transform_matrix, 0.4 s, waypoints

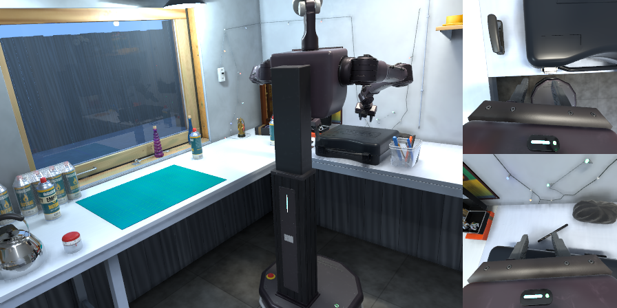R 716 6 161, 64 23 -73, 16 -97 -16, 48. L 349 152 123, 29 -5 -96, -16 -99 1, 48. Base. Camera -1325 -769 678, 70 65 -31, 66 -75 -9
right matrix: 0.750 0.162 0.642 0.716 0.013 -0.973 0.231 0.006 0.662 -0.164 -0.731 0.161; gripper: 0.048
left matrix: 0.944 -0.160 0.288 0.349 -0.152 -0.987 -0.053 0.152 0.293 0.006 -0.956 0.123; gripper: 0.048
base: 0.000 0.000 0.000

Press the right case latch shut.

right matrix: 0.779 0.188 0.599 0.644 0.094 -0.978 0.184 -0.068 0.620 -0.087 -0.779 0.174
left matrix: 0.879 -0.258 0.400 0.405 -0.234 -0.966 -0.107 0.144 0.415 0.001 -0.910 0.171
